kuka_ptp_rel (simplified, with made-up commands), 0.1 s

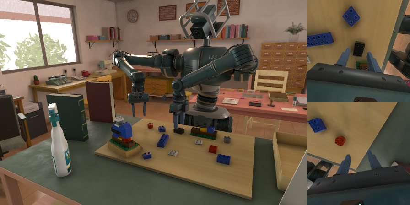R joints 112 71 -125 129 -94 75 18, 339 -284 82, 0 0 -100, 63 -77 0, 50. L joints 104 2 -116 105 -82 62 -3, 333 -47 61, 0 0 -100, -98 21 0, 50. Torso joints 489. Base. Camera 1236 281 474, -85 -44 -29, -46 89 -3

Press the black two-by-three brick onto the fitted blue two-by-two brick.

L: PTP_REL {A1 -0.04, A2 -0.02, A3 -0.05, A4 0.03, A5 -0.06, A6 -0.05, A7 0.06}
